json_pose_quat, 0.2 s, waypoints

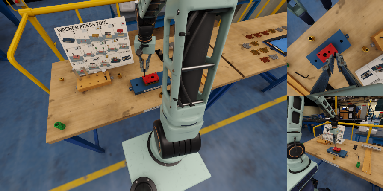R 448 -62 137, 0 0 -100, 39 92 0, 11. Base. Camera -15 111 624, 50 -18 -85, -34 -94 0
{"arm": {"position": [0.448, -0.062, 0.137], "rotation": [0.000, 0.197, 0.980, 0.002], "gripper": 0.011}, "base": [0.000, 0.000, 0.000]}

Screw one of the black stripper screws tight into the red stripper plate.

{"arm": {"position": [0.448, -0.062, 0.136], "rotation": [0.000, 0.198, 0.980, 0.002], "gripper": 0.007}}
